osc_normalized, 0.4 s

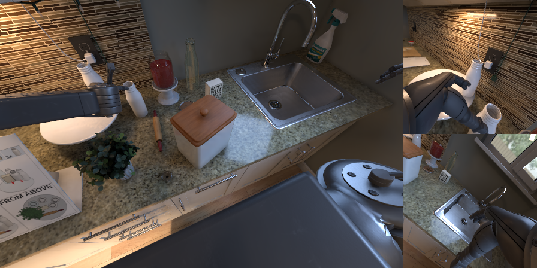R 215 -646 301, 0 0 -100, 100 0 0, 81, tips 13 -11 103, 20 89 104, 5 90 105, -9 34 56, -18 33 50. L 658 88 215, 71 -41 -57, -50 -87 1, 80, tips 12 7 104, 20 -86 105, 5 -86 105, -8 -34 55, -18 -33 50. Base. Head -23 55. Camera 118 -30 575, 52 -22 -82, -39 -92 0

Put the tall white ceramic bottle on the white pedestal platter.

[0.000, 0.000, 0.000, 0.000, 0.000, 0.000, -1.00, 0.000, 0.000, 0.000, 0.000, 0.000, 0.000, 0.000, 0.000, 0.000, 0.000, 0.000, 0.000, 0.000, 0.000, 0.000, 0.054, -0.055, -0.067, 0.000, 0.000, 0.000, -1.00, 0.000, 0.000, 0.000, 0.000, 0.000, 0.000, 0.000, 0.000, 0.000, 0.000, 0.000, 0.000, 0.000, 0.000, 0.000, 0.000, 0.000, 0.000, 0.000, 0.000]
